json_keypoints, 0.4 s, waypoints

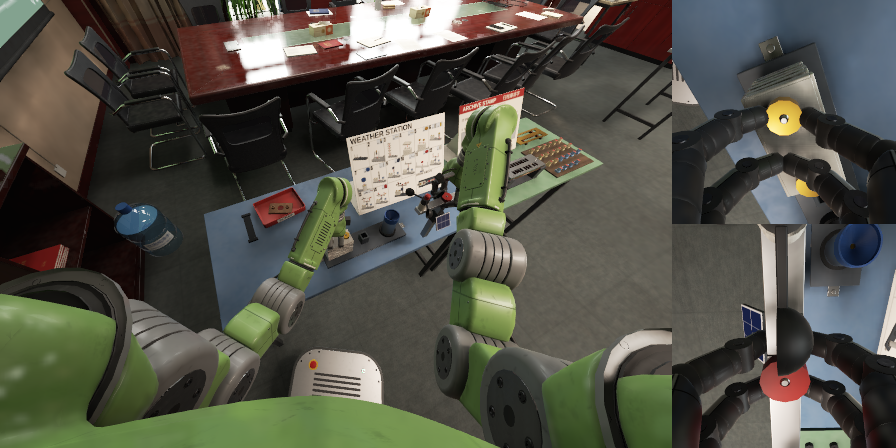R 596 -287 273, -1 0 -100, 86 51 -1, 16, tips 19 -15 145, 18 17 145, -18 17 145, -18 -16 145. L 507 51 115, -1 0 -100, 99 14 -1, 20, tips 19 17 146, 18 -18 146, -18 -6 142, -18 6 142. Base. Camera 107 6 811, 56 6 -83, 10 -99 0
{"right": {"points": [597.0, -287.3, 392.9, 580.4, -296.6, 273.0, 611.7, -278.2, 272.7], "thumb": [19.1, -15.3, 145.4], "index": [18.4, 17.0, 145.2], "middle": [-18.4, 16.7, 145.1], "ring": [-18.4, -15.8, 145.1]}, "left": {"points": [507.5, 50.7, 235.2, 526.3, 53.3, 115.1, 487.0, 47.7, 115.3], "thumb": [18.7, 17.3, 146.4], "index": [18.4, -18.4, 145.9], "middle": [-18.4, -6.1, 142.1], "ring": [-18.4, 5.7, 142.2]}, "base": [0.0, 0.0, 0.000]}

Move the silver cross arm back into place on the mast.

{"right": {"points": [596.5, -287.0, 394.4, 586.3, -292.7, 274.5, 605.0, -281.7, 274.3], "thumb": [19.2, 22.6, 121.3], "index": [17.4, -36.0, 98.2], "middle": [-19.4, -35.2, 103.2], "ring": [-19.4, 35.3, 100.1]}, "left": {"points": [491.2, 55.8, 235.5, 499.2, 47.5, 115.5, 481.9, 65.2, 115.6], "thumb": [18.4, 2.7, 140.5], "index": [18.4, 0.6, 138.8], "middle": [-18.4, 1.0, 138.7], "ring": [-18.4, -1.4, 138.8]}, "base": [-0.1, 0.0, 0.000]}
